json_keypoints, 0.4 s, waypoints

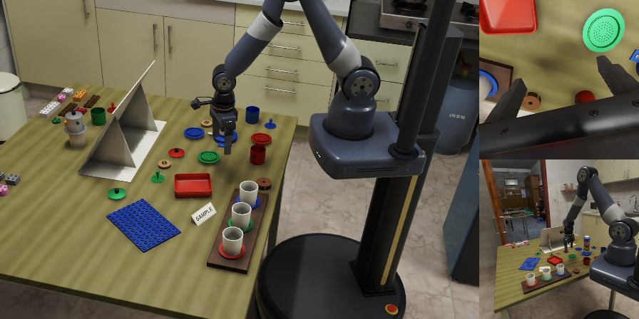R 457 -46 903, 0 1 -100, 22 -97 -1, 97. Base. Camera 669 1357 1813, -16 -81 -57, -99 15 5
{"arm": {"points": [457.2, -46.8, 1022.6, 444.2, 11.3, 903.1, 470.4, -103.1, 902.2]}, "base": [0.0, 0.0, 0.000]}

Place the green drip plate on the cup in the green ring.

{"arm": {"points": [482.7, -120.9, 984.8, 472.8, -63.3, 864.7, 492.3, -179.0, 864.9]}, "base": [-0.1, 0.0, 0.000]}
